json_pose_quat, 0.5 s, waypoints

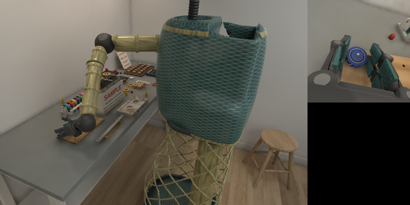R 609 337 893, 85 -7 -52, -8 -100 0, 44. Base. Camera -203 945 1575, 36 -79 -49, -91 -42 2
{"arm": {"position": [0.609, 0.337, 0.893], "rotation": [0.019, 0.872, -0.036, 0.488], "gripper": 0.044}, "base": [0.000, 0.000, 0.000]}

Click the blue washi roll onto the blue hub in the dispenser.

{"arm": {"position": [0.612, 0.331, 0.926], "rotation": [0.029, 0.887, -0.057, 0.458], "gripper": 0.031}, "base": [0.000, 0.000, 0.001]}
